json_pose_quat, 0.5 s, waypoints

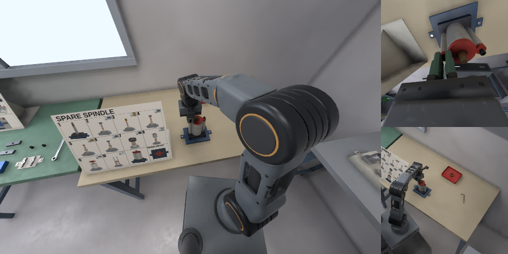R 405 210 156, 0 -1 -100, 22 -98 1, 9. Base. Head 5 54. Camera 12 173 633, 58 5 -81, 9 -100 0
{"arm": {"position": [0.405, 0.210, 0.156], "rotation": [0.005, 0.994, 0.111, -0.002], "gripper": 0.009}, "base": [0.000, 0.000, 0.000], "head": [0.090, 0.946]}

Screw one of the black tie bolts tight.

{"arm": {"rotation": [0.003, 0.986, 0.166, -0.001], "gripper": 0.000}}
